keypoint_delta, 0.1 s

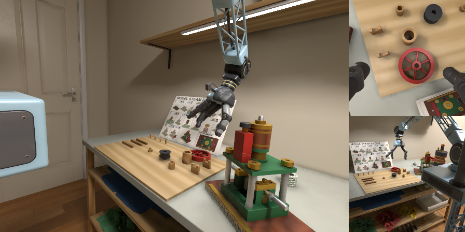R 147 140 690, -41 90 -17, -42 -2 91, 114, tips 0 -69 176, 30 123 159, 0 67 178, -30 125 157. Camera 1096, 1 15 99, 100 -5 0

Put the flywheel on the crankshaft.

R499537534507494486480493482t500500500i500503498m500500500r500500500
